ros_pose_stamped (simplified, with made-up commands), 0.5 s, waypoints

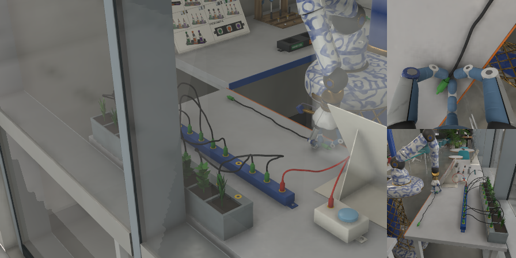R 316 146 -2, 0 -17 -99, -100 1 0, 12, tips 0 -15 131, 12 7 132, -11 8 129. Base. Camera 1644 1354 1013, -50 -73 -47, -81 59 -5
pose: {position: {x: 0.3165, y: 0.1455, z: -0.0018}, orientation: {x: 0.702, y: -0.707, z: 0.058, w: 0.059}}
gripper: {position: 0.0124}
thumb: {thumb_x: 0.0000, thumb_y: -0.0152, thumb_z: 0.1311}
index: {index_x: 0.0118, index_y: 0.0067, index_z: 0.1324}
middle: {middle_x: -0.0111, middle_y: 0.0084, middle_z: 0.1292}
base: {forward: 0.0000, left: 0.0000, turn_left: 0.000}

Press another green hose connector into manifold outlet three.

pose: {position: {x: 0.3187, y: 0.1442, z: -0.0059}, orientation: {x: 0.704, y: -0.705, z: 0.064, w: 0.060}}
gripper: {position: 0.0119}
thumb: {thumb_x: 0.0000, thumb_y: -0.0182, thumb_z: 0.1321}
index: {index_x: 0.0048, index_y: 0.0035, index_z: 0.1330}
middle: {middle_x: -0.0161, middle_y: 0.0093, middle_z: 0.1322}
base: {forward: 0.0004, left: -0.0001, turn_left: 0.000}
